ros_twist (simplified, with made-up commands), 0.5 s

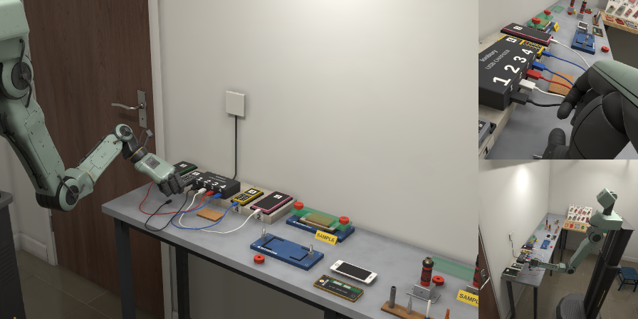R 618 -149 846, 33 -19 -92, -32 -94 9, 6, tips 22 38 128, 24 75 130, 8 52 89, -13 48 79. Base. Camera -977 -1083 1728, 85 37 -38, 40 -92 0

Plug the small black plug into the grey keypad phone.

twist: {linear: {x: -0.041, y: 0.059, z: -0.012}, angular: {x: 0.11, y: -0.13, z: -0.04}}
gripper: {position: 0.007}
thumb: {thumb_x: 0.000, thumb_y: 0.000, thumb_z: 0.000}
index: {index_x: 0.000, index_y: 0.000, index_z: 0.000}
middle: {middle_x: 0.000, middle_y: 0.000, middle_z: 0.000}
ring: {ring_x: 0.000, ring_y: 0.000, ring_z: 0.000}
cmd_vel: {linear: {x: 0.000, y: 0.000}, angular: {z: 0.000}}
